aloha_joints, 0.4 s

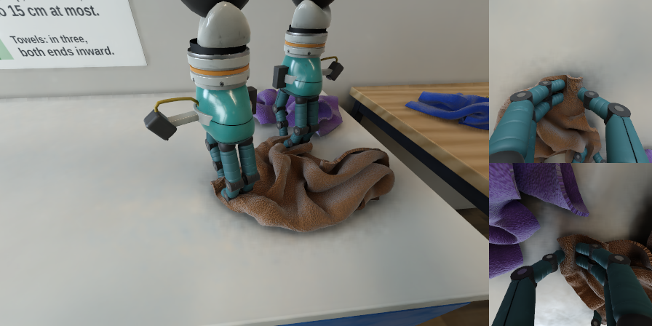R joints 79 40 -76 77 83 -79 -145, 520 -131 839, -1 1 -100, -95 -31 0, 15, tips 0 -16 146, 12 16 146, -12 15 146. L joints 89 29 -89 94 -96 73 108, 406 -5 839, 0 0 -100, 91 42 0, 16, tips 0 16 145, 12 -16 146, -12 -16 146. Torso joints 485. Base. Head -6 40. Camera 192 -8 1051, 76 -8 -64, -10 -100 0
[1.558, 0.506, -1.554, 1.636, -1.672, 1.274, 1.891, 0.12, 0.000, 0.016, 0.145, 0.012, -0.016, 0.146, -0.012, -0.016, 0.146, 1.377, 0.699, -1.326, 1.346, 1.447, -1.375, -2.529, 0.12, 0.000, -0.016, 0.146, 0.012, 0.016, 0.146, -0.012, 0.015, 0.146, 0.485, 0.000, 0.000, 0.000, -0.100, 0.701]

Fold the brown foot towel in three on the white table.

[1.557, 0.499, -1.558, 1.648, -1.683, 1.273, 1.912, 0.02, 0.000, 0.009, 0.145, 0.012, -0.010, 0.146, -0.012, -0.009, 0.147, 1.368, 0.714, -1.327, 1.377, 1.439, -1.370, -2.514, 0.02, 0.000, -0.009, 0.146, 0.012, 0.010, 0.147, -0.012, 0.009, 0.147, 0.485, 0.000, 0.000, 0.000, -0.099, 0.701]
